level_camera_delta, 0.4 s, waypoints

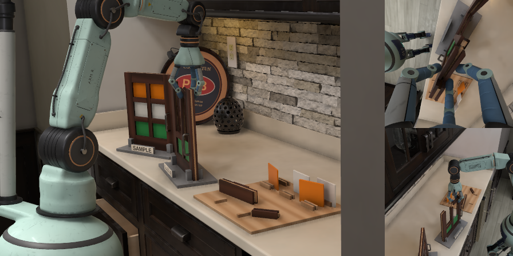R -29 334 1989, -7 100 0, 97 7 22, 31, tips 0 -25 146, 19 12 146, -19 12 145. Base. Camera 615, -1 22 98, 100 5 0

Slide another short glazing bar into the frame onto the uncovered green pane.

R496494518499496495503t500500500i502500501m497500501 B500500500
